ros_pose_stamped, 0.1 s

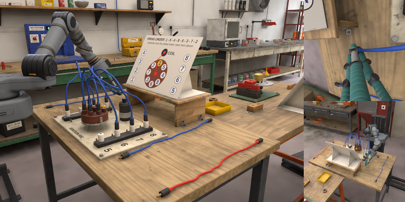R 657 145 84, 50 -26 -83, -75 -60 -26, 19. Base. Camera -45 -1110 446, 58 76 -29, 79 -61 -1
pose: {position: {x: 0.6572, y: 0.1451, z: 0.0839}, orientation: {x: -0.846, y: 0.445, z: -0.295, w: 0.001}}
gripper: {position: 0.0190}
base: {forward: 0.0000, left: 0.0000, turn_left: 0.000}

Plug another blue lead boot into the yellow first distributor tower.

pose: {position: {x: 0.6383, y: 0.1483, z: 0.1249}, orientation: {x: -0.851, y: 0.449, z: -0.272, w: -0.009}}
gripper: {position: 0.0000}
base: {forward: 0.0001, left: 0.0000, turn_left: 0.000}
